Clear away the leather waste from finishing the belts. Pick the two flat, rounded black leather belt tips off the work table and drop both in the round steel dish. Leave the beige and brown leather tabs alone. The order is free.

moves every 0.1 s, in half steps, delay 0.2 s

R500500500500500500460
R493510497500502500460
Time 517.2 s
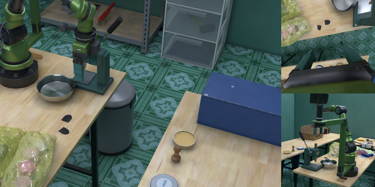C539 R466738565500600500535500594094e410675619

R484528495500506500460
R471550491500510500460
R460572489500512500500
R453586487500510500500
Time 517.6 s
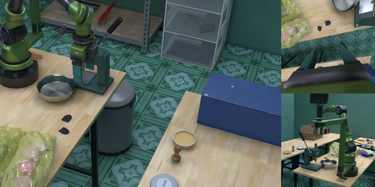C539 R462744564500600500539500592061e408674619

R453590487500510500500
R456592487500510500500
R460594489500510500500
R465596489500510500500
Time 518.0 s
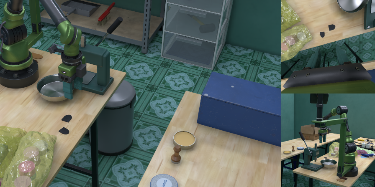C539 R452764561500600500546500589050e408675617

R469596491500510500500
R475592493500510500500
R484584495500510500500
R490566497498508501500
